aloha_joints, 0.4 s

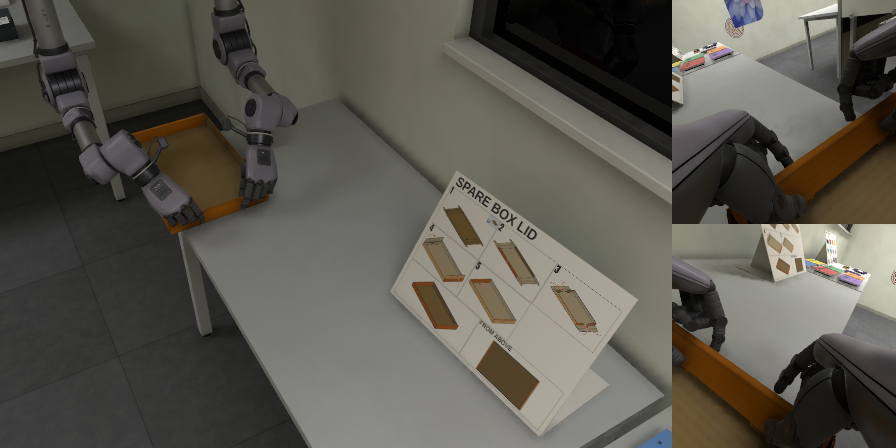R joints 2 0 84 -149 55 161, 471 -67 779, -8 34 -94, 97 25 1, 16, tips 15 24 124, 22 67 126, 5 43 74, -11 40 66, -27 38 59. L joints 0 0 85 -151 53 164, 466 69 774, -7 -33 -94, -98 20 0, 17, tips 17 -23 125, 22 -67 126, 5 -44 74, -11 -40 66, -27 -38 59. Torso joints 499. Camera 1669 -353 1786, -66 37 -66, 49 87 0
[0.003, 0.003, 1.485, -2.633, 0.930, 2.865, 0.18, 0.017, -0.023, 0.125, 0.022, -0.067, 0.126, 0.005, -0.044, 0.074, -0.011, -0.040, 0.066, -0.027, -0.038, 0.059, 0.031, 0.005, 1.463, -2.602, 0.957, 2.819, 0.17, 0.015, 0.024, 0.124, 0.022, 0.067, 0.126, 0.005, 0.043, 0.074, -0.011, 0.040, 0.066, -0.027, 0.038, 0.059, 0.499]

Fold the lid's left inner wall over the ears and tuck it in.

[0.000, -0.003, 1.460, -2.635, 0.889, 2.846, 0.13, 0.014, -0.027, 0.125, 0.022, -0.067, 0.126, 0.005, -0.044, 0.074, -0.011, -0.040, 0.066, -0.027, -0.038, 0.059, 0.033, 0.001, 1.417, -2.603, 0.912, 2.795, 0.14, 0.015, 0.027, 0.125, 0.022, 0.068, 0.126, 0.005, 0.044, 0.074, -0.011, 0.040, 0.066, -0.027, 0.038, 0.059, 0.499]
